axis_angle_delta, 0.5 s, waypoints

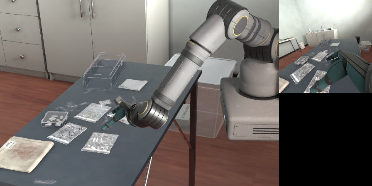R 522 173 97, 81 -15 -57, -18 -98 1, 61, tips 13 -11 103, 13 89 104, 5 37 62. Base. Camera 312 1308 754, 9 -89 -45, -100 -9 -3

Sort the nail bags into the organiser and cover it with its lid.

position: 0.6 -0.4 -1.6; rotation: 0.95 0.31 0.00 0.6; gripper: 5.8; thumb: 0.0 0.3 0.1; index: 0.0 -0.3 0.1; middle: 0.0 0.0 0.1
base: 0.0 0.0 0.0
